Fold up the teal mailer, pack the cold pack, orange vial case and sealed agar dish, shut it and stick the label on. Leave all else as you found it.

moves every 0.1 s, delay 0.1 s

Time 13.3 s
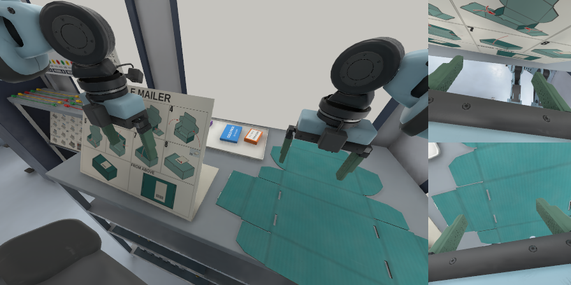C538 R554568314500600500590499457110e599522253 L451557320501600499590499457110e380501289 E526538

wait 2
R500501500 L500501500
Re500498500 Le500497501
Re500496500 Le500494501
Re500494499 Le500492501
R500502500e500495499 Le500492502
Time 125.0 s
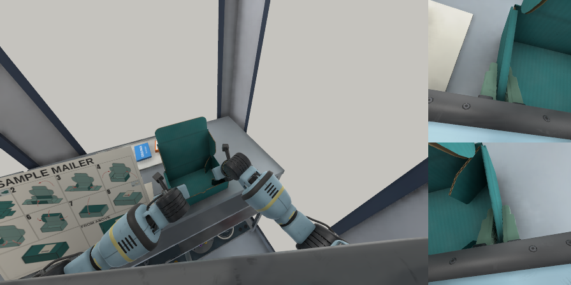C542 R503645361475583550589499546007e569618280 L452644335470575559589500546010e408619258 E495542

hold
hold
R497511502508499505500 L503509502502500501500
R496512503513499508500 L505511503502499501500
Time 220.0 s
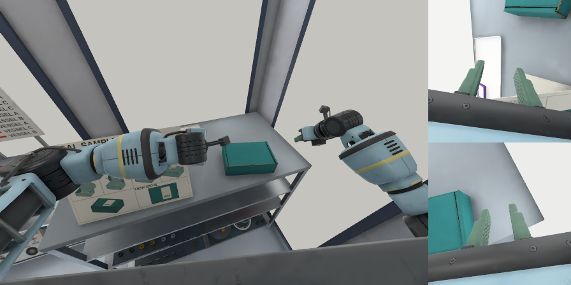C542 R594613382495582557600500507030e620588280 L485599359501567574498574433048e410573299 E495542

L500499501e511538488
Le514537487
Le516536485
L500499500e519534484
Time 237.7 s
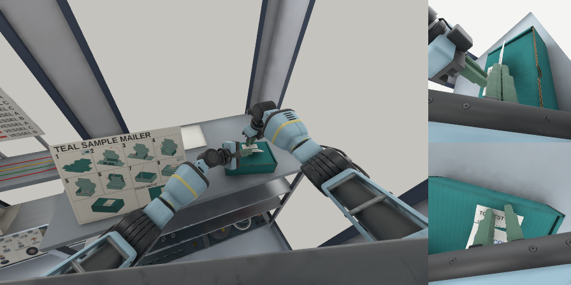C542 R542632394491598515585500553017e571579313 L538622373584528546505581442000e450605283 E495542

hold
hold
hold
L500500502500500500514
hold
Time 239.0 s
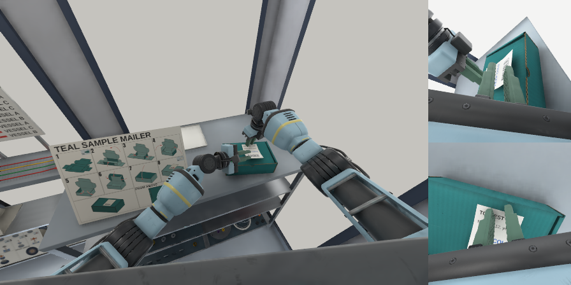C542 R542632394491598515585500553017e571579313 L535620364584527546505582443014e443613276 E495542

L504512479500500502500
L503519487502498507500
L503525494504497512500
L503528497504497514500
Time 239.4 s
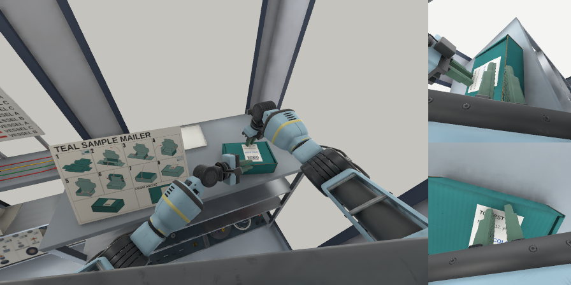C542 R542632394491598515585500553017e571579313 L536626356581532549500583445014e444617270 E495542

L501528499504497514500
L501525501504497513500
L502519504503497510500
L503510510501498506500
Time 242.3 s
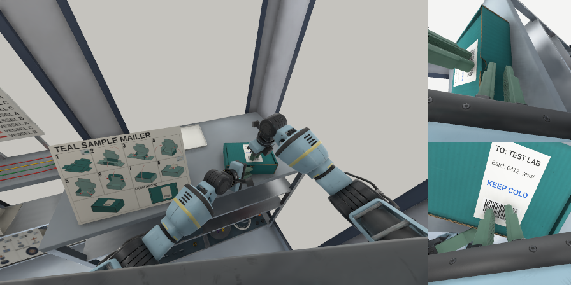C542 R544633371490598517585499553018e591594299 L538639358570546555483585450014e450616270 E495542

R502500496 L497498490
R507491499 L495491481
R511480502 L495479476
R517474502 L495468476
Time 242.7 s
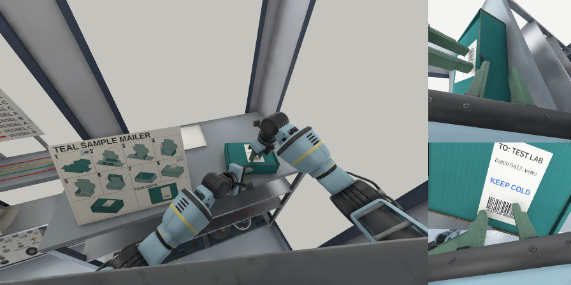C542 R546628370491598516585500553040e592592299 L536634351570546555483585450032e447620264 E495542

R527476502 L494463480e499505489
R536478504 L495463485
R538479505 L497468490
R535480504 L498477494500499500500
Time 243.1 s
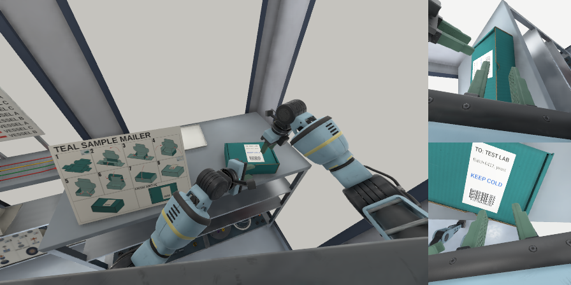C542 R560618372490598515585500553040e599587299 L534618344570546555483585450032e446621262 E495542

R529483503 L499489497
R521488502
R510495501 L500501500
hold
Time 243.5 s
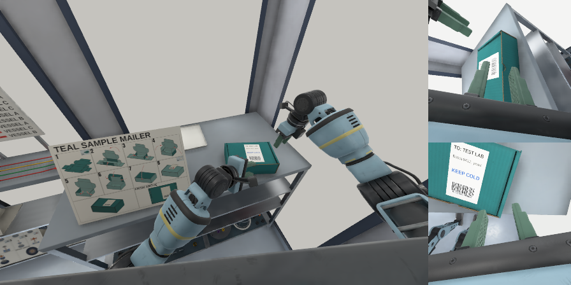C542 R569612373490598515585500553040e604583299 L534615343569546556483585450032e447621262 E495542

hold
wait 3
L500502500
hold
R500501500
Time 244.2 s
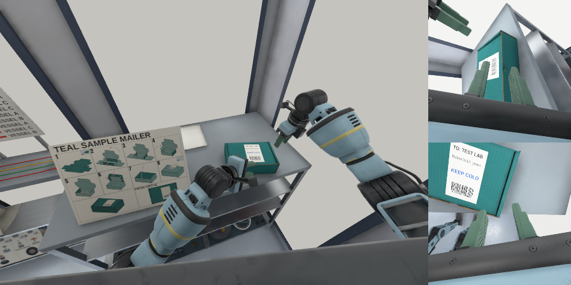C542 R569612373490598515585500553040e604583299 L534615343569546555483585450032e447621262 E495542

hold
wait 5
L501500500
hold
hold
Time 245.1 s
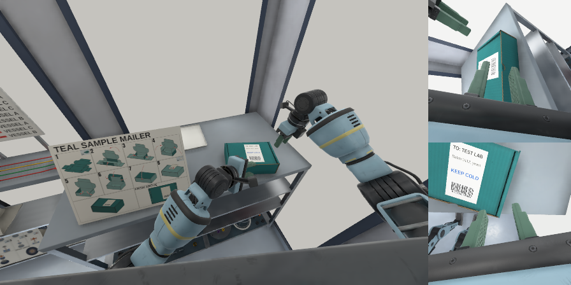C542 R569612373490598515585500553040e604583299 L534615343569546555483585450032e447621262 E495542

hold
hold
hold
hold
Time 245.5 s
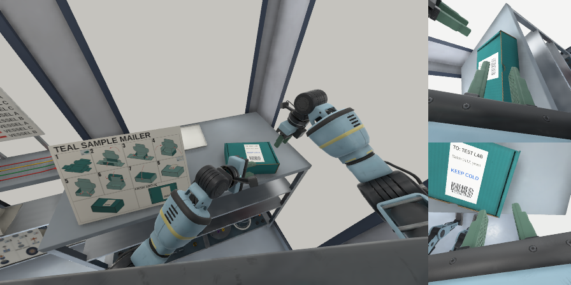C542 R569612373490598515585500553040e604583299 L534615343569546555483585450032e447621262 E495542

hold
hold
hold
hold
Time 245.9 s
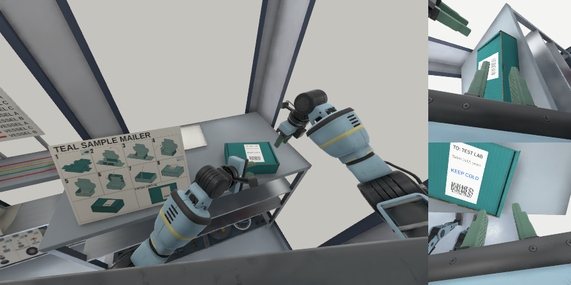C542 R569612373490598515585500553040e604583299 L534615343569546555483585450032e447621262 E495542

done
